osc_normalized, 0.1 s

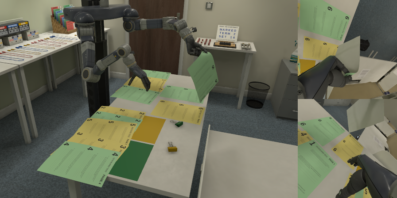R 529 -162 894, -11 -7 -99, 86 50 -13, 96, tips 15 -12 123, 21 105 124, 4 107 125, -12 107 122, -28 104 102. L 788 139 1100, 99 -10 -9, 9 -1 100, 0, tips 15 -40 125, 17 -52 126, 7 -45 63, -10 -43 56, -22 -42 51. Base. Camera 1467 -1135 1490, -59 67 -45, 74 67 3

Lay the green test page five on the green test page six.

[0.000, 0.000, 0.000, 0.000, 0.000, 0.000, -1.00, 0.000, 0.000, 0.000, 0.000, 0.000, 0.000, 0.000, 0.000, 0.000, 0.000, 0.000, 0.000, 0.000, 0.000, 0.000, -0.082, 0.017, -0.050, 0.000, 0.000, 0.000, 1.00, 0.000, 0.000, 0.000, 0.000, 0.000, 0.000, 0.000, 0.000, 0.000, 0.000, 0.000, 0.000, 0.000, 0.000, 0.000, 0.000, 0.000, 0.000]
